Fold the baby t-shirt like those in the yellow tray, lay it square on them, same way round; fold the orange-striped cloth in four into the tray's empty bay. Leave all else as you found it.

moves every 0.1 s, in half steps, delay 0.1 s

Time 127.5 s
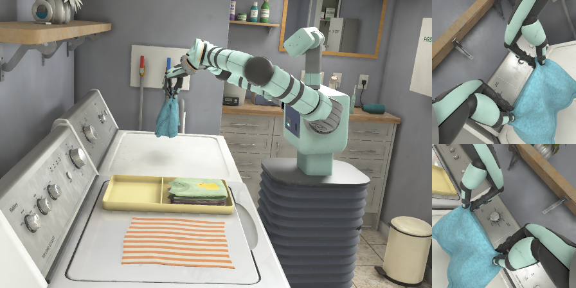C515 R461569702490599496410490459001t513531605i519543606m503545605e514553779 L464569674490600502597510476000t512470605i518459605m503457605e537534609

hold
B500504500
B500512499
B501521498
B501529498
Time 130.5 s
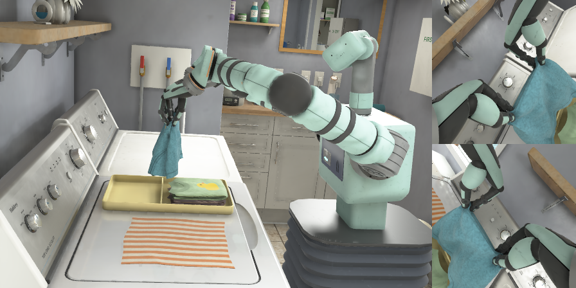C515 R472569590490599496408489463001t513531605i519543606m503545605e528553664 L474569562490600503595510472000t512470605i518459605m503457605e543534493

hold
hold
hold
hold
L503500499
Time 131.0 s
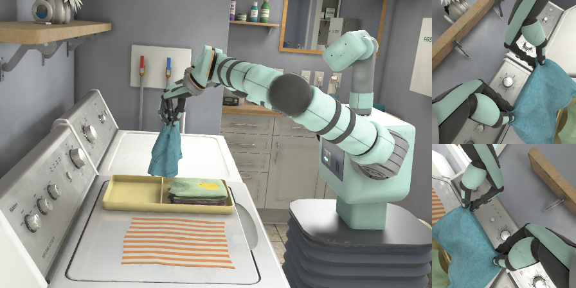C515 R472569590490599496408489463001t513531605i519543606m503545605e528553664 L474569562490600503595510472000t512470605i518459605m503457605e543534493

hold
hold
hold
hold
hold
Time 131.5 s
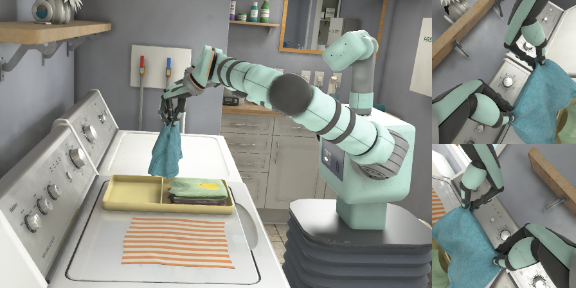C515 R472569590490599496408490463001t513531605i519543606m503545605e528553664 L474569562491600503595510472000t512470605i518459605m503457605e543534493

hold
hold
hold
hold
hold
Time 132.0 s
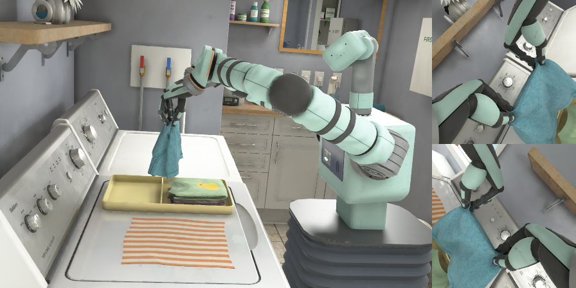C515 R472569590490599496408490463001t513531605i519543606m503545605e528553664 L474569562491600503595510472000t512470605i518459605m503457605e543534493

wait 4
R497504498 L497506498502500501500
R491512499497498501500 L493512496504498500500
R487518499493496500500 L492518495506498501500
R485522498491494499500 L489522495506498501500
R488526497491494499500 L492526495508496503500
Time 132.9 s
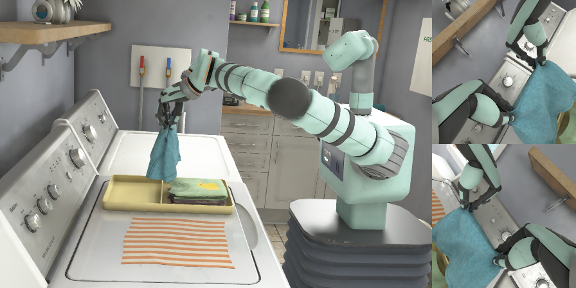C515 R470572590491599493408488462001t513531605i519543606m503545605e528555664 L471572561490599506596512473000t512470605i518459605m503457605e542536492

R494526499492494502500 L498528496509496501500
R502524501492496502500 L504526498509498501500
R509524501493498500500 L510524499508498503500
R520522503494498501500 L522522499505500503500
R528520504494500501500 L531520500505500503500
